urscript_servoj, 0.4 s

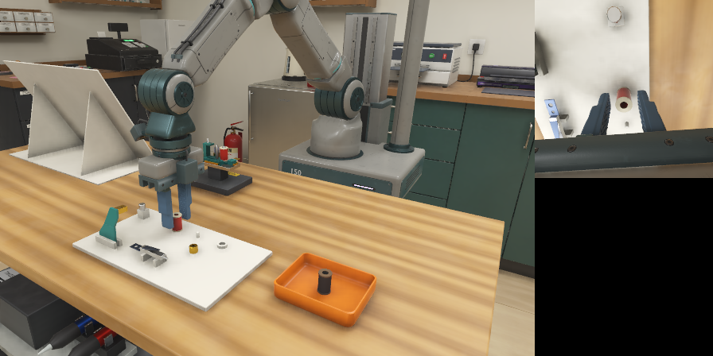R joints 11 43 8 84 -7 53 -91, 645 -60 35, 0 0 -100, -100 0 0, 33. Torso joints 453. Base. Camera 1090 413 353, -79 -50 -36, -54 84 1
servoj([0.1938, 0.7449, 0.1430, 1.4726, -0.1234, 0.9305, -1.5860])
rq_move(178)
set_torso([0.453])
set_base([0.000, 0.000, 0.0000])

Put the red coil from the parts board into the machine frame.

rq_move(255)
set_base([0.000, 0.000, 0.0001])
